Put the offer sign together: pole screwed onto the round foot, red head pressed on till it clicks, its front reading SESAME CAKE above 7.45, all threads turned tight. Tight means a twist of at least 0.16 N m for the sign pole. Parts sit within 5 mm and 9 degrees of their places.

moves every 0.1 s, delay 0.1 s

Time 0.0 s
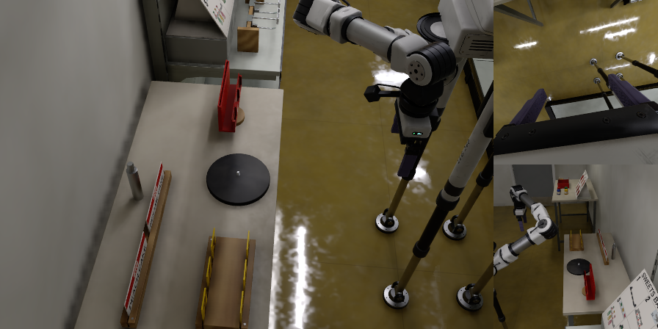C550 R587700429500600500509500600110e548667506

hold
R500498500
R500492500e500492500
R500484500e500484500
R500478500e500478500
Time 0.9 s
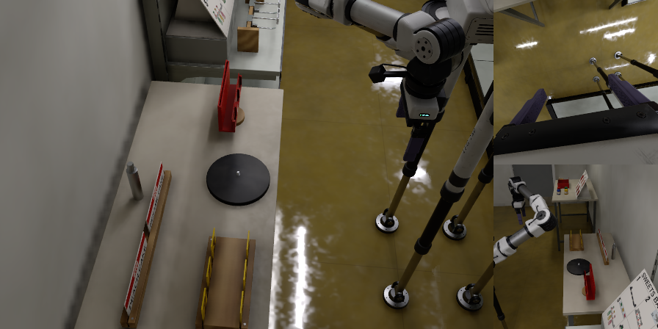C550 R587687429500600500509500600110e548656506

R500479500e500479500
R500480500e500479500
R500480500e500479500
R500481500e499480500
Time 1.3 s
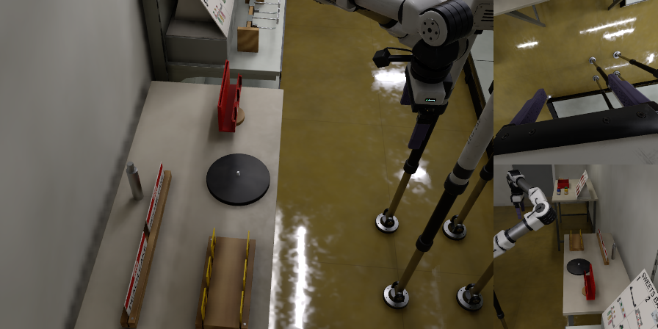C550 R587678429500600500509500600110e548647506

R500484500e498481500
R500491500e499488500
hold
hold
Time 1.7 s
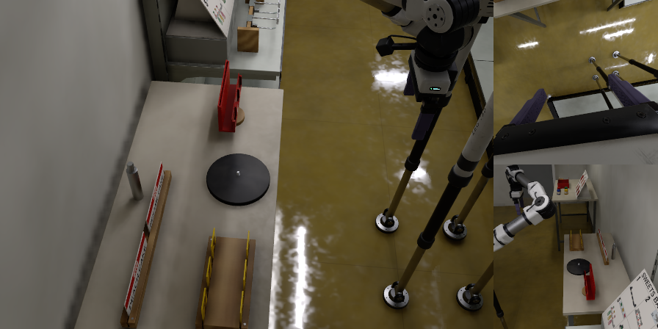C550 R587673429499600500509500600110e548640506

hold
hold
hold
B501502500
B503506500
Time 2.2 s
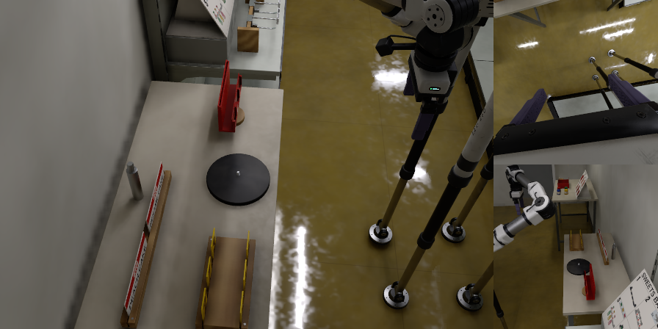C550 R587673429500600500509500600110e548640506

B506511500
B510517500
B513523500
B515528501
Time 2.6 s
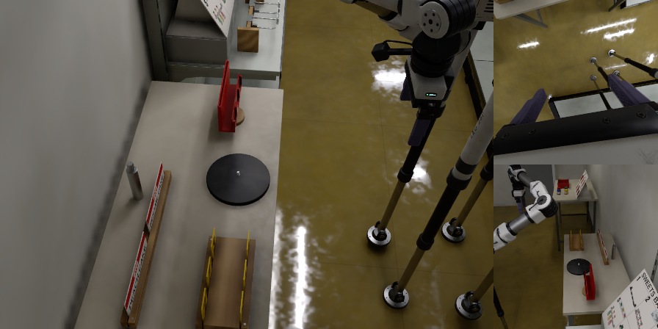C550 R583673424500600500509500600110e545640502

B517532501
B519536501
B521539500
B523541500
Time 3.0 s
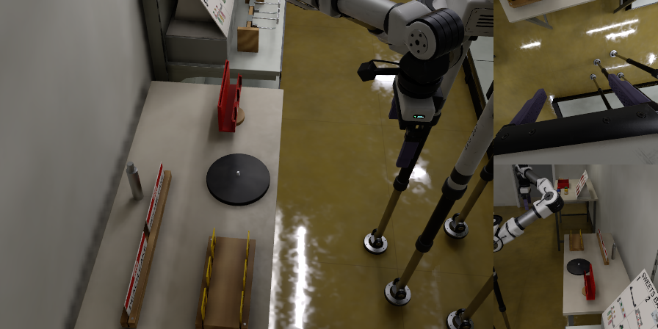C550 R575673410500600500508500600110e537640489

B524542500
B524543501
B523543501
B523542501
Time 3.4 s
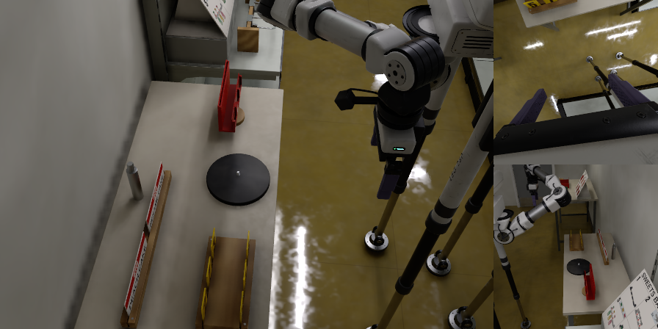C550 R563673393500600500508500600110e526640472

B522540500
B521538500
B519535500
B517531501
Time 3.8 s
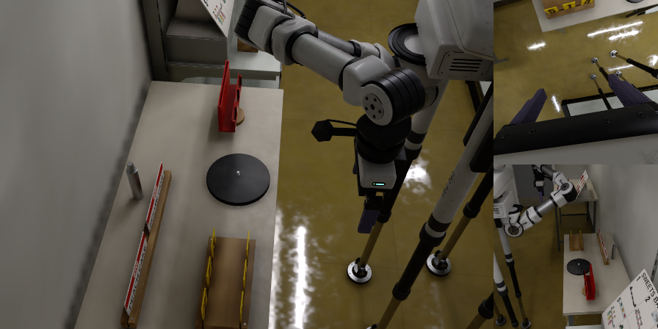C550 R553673376500600500508500600110e515640455

B514526501
B512521500
B509516500
B506510500
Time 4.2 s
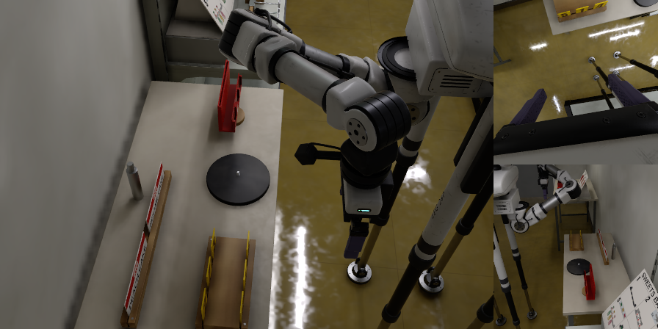C550 R547673366500600500508500600110e508640444

hold
hold
hold
hold
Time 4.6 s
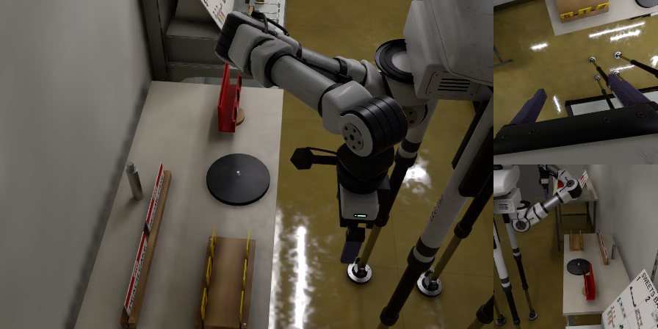C550 R546673365500600500508500600110e506640442

hold
R492504506500500500460
R483508514500500500460
R472513521500500500460
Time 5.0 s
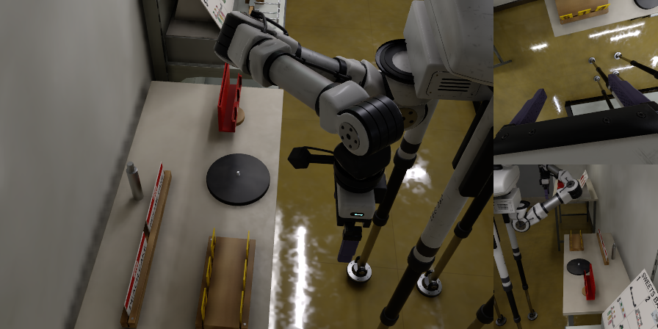C550 R544674366499600500508500600110e506641443

R465517526
R460519530500501500461
R459520532e498517547
R459520532e505508548
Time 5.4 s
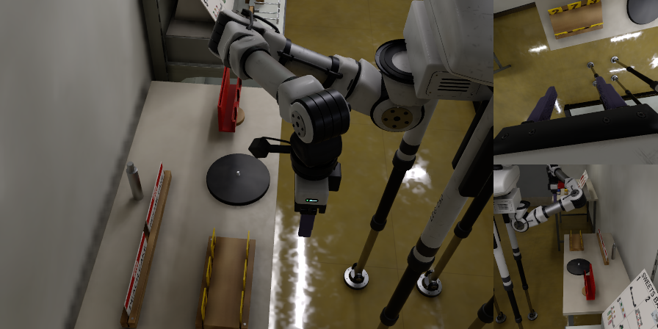C550 R528681378500600499509501600070e502649457

R459520532e507509545
R459520531e511505544
R458520531e511507540
R458519532e509514535
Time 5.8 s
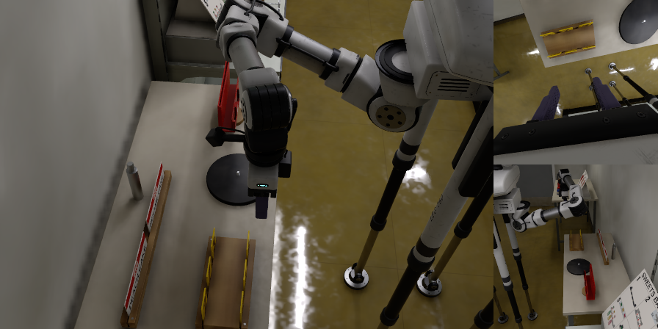C550 R511690392500600500509500600060e505653477

R458520531e511510532
R458520531e514503530
R458520531500501500500e512506526
R459520531
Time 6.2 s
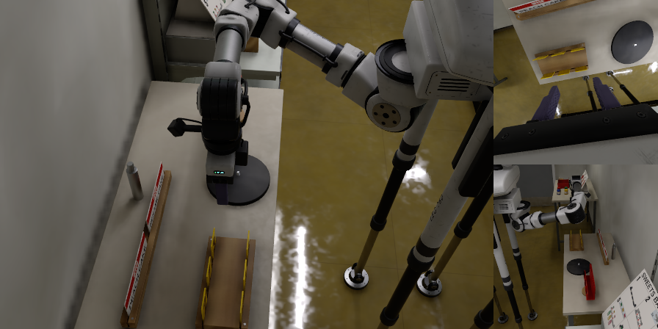C550 R493698406500600500509500600060e510657491

R458520532
R458520532
R458520531
R458520531
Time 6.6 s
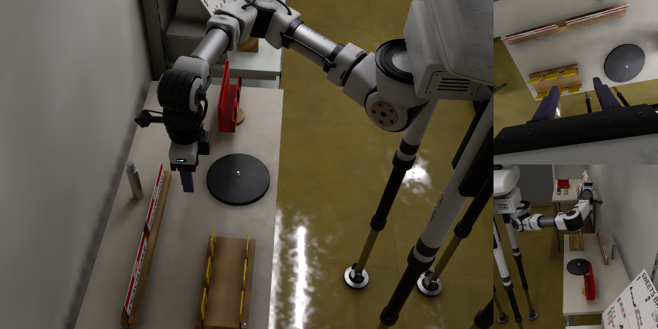C550 R476707419501600500509500600060e513663499

R458520531
R458520531
R458519531
R457519531
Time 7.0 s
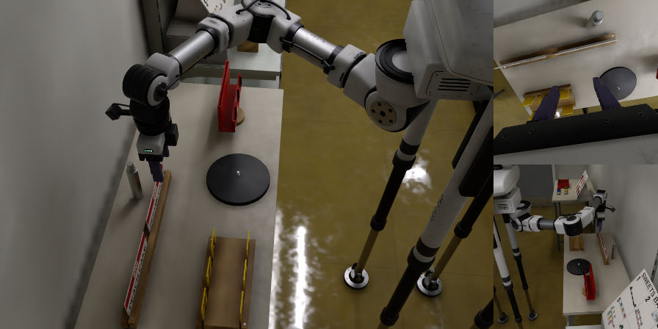C550 R458716433501600500509500600060e514669503

R458520530500501501500
R462519527
R467518523
R478519515
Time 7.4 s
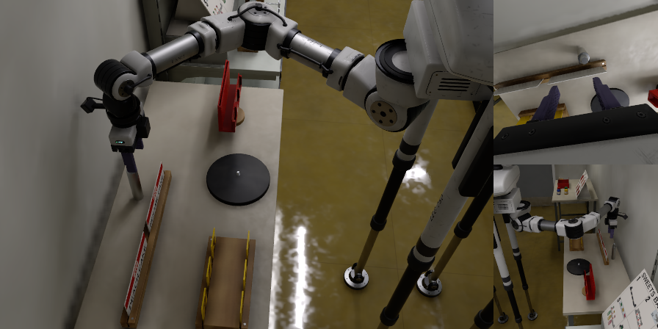C550 R442724446501600500510500599060e513674502

R489518507
R497512500
R499504499
hold
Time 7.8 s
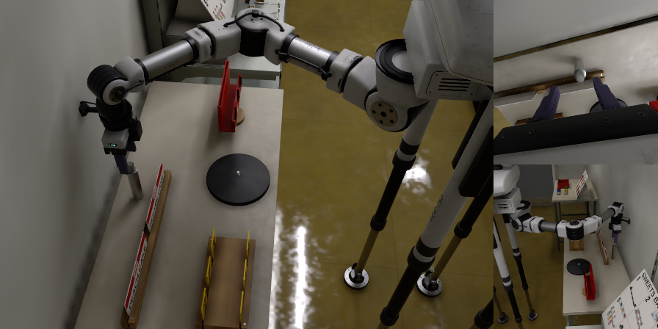C550 R438730449500600500510500599060e512677500

hold
R499506504
R498515509
R499527507
R500534502
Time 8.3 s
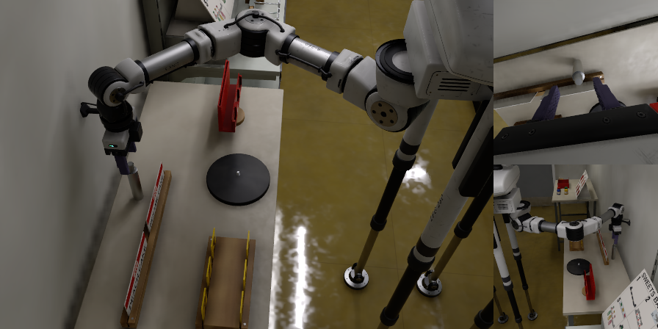C550 R437733451500600500510500599060e512679501

R500536500
R500533500
R500526500
R500518500
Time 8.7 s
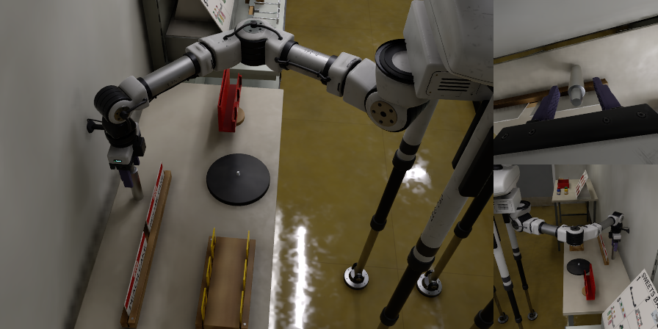C550 R437747452500600500510500599060e512686501

R500509500
hold
R500500500
hold
R500500500500500500460
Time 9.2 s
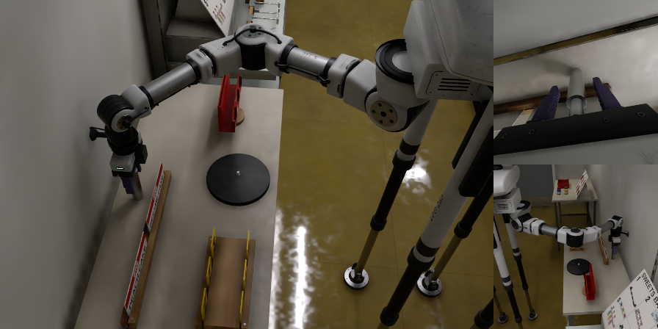C550 R437752452500600500510500599060e512688501

R500500500500500500460
R500500500500500500460
hold
R500500500500500500473
hold
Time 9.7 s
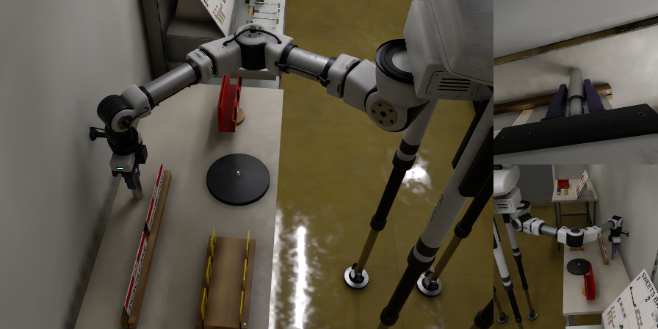C550 R437752452500600500510500599027e512688501

hold
hold
R500490500
R500478500
R500465500
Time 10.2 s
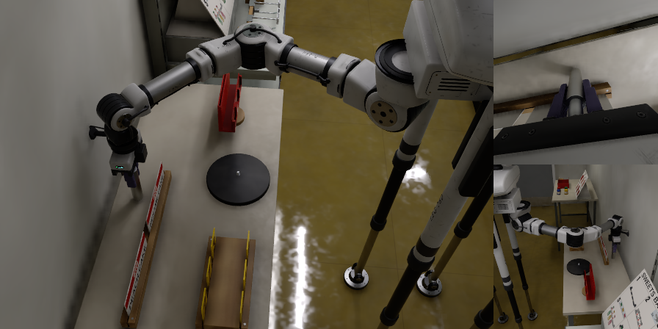C550 R437750452500600500510500599026e513688501

R501457501
R506455502500498500500
R515460503500495500500
R528473505500491500500
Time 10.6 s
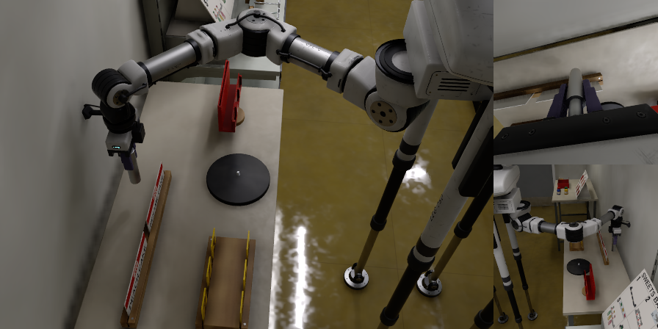C550 R439733452500600500508500600026e513679502

R540486507500488500500e523496527
R548497509500486499500e528503531
R552502510500485499500e530507531
R553506509500484499500e531507529
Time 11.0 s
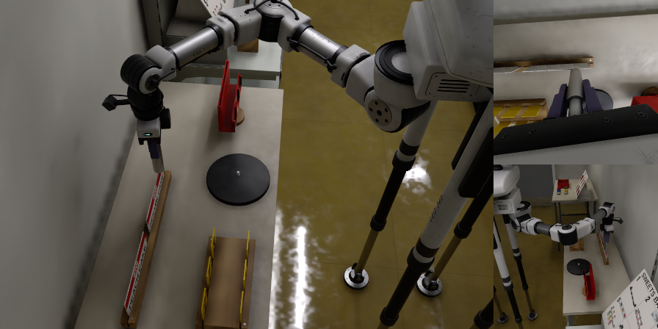C550 R456727455499600500491500600026e522676513

R553509509500484499500e533506527
R552511509499484499500
R552511509499484499500
R552510509500484499500
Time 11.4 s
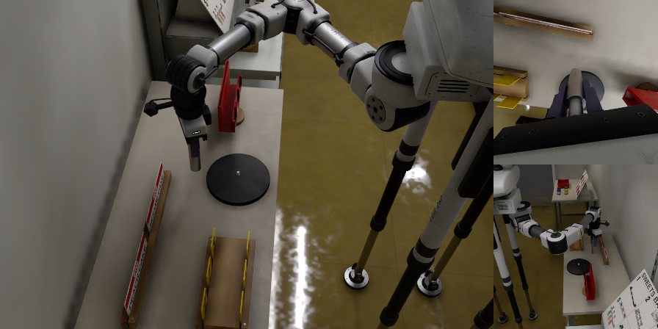C550 R478731459499600500468500595026e537679524

R551510509500485499500
R545510508500487499500
R537511507500489499500
R523514504500493499500
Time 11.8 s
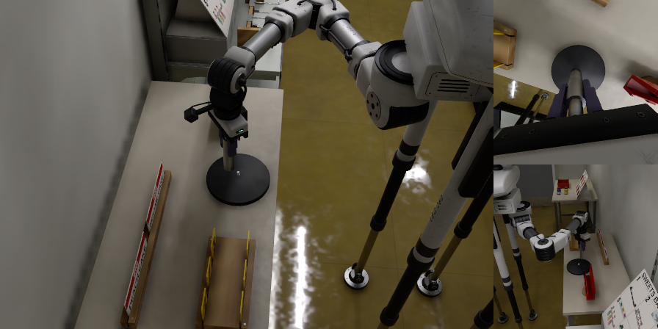C550 R498735462500600500449500586026e552682532

R511516501499497500500
R504511500
R501504500500499500500
hold
